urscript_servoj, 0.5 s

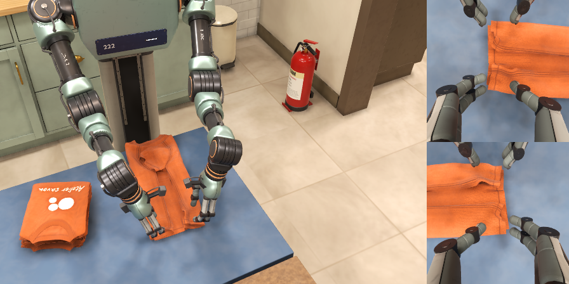R joints 50 -9 49 14 -98 10, 643 -70 58, -3 34 -94, 100 0 -3, 40, tips 0 -29 145, 12 28 147, -12 28 146. L joints 49 -11 51 13 -98 11, 638 55 58, -3 -34 -94, -100 0 3, 40, tips 0 29 146, 12 -28 147, -12 -28 147. Torso joints 691. Base. Camera 1493 -191 1162, -69 24 -68, 32 95 1
servoj([0.8688, -0.1617, 0.8585, 0.2441, -1.7083, 0.1686]) # right
rq_move(174) # right
set_thumb([0.000, -0.029, 0.145]) # right
set_index([0.012, 0.028, 0.147]) # right
set_middle([-0.012, 0.028, 0.146]) # right
servoj([0.8520, -0.1892, 0.8825, 0.2261, -1.7131, 0.1855]) # left
rq_move(174) # left
set_thumb([0.000, 0.029, 0.146]) # left
set_index([0.012, -0.028, 0.147]) # left
set_middle([-0.012, -0.028, 0.147]) # left
set_torso([0.691])
set_base([0.000, 0.000, 0.0000])

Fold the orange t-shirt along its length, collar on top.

servoj([0.9320, -0.1547, 0.6309, 0.2366, -1.5602, 0.1282]) # right
servoj([0.8893, -0.1901, 0.7031, 0.2116, -1.5792, 0.1610]) # left
set_base([0.000, 0.000, -0.0002])
